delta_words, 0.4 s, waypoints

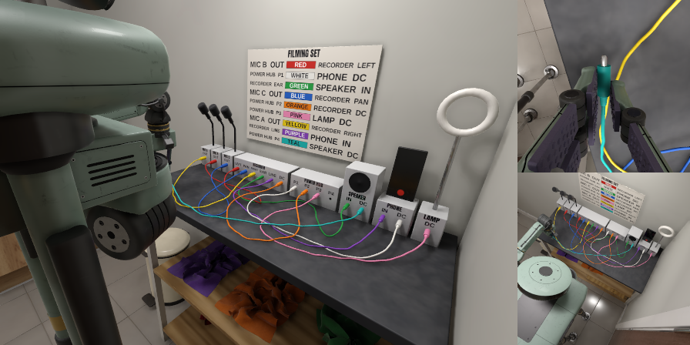R -311 325 793, -3 100 8, 77 -3 64, 11. Base. Camera 1252, 1 37 93, 100 -3 0

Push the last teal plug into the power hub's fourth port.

R right 57 up 52 near 3 cw 25 tipright 5 close 11
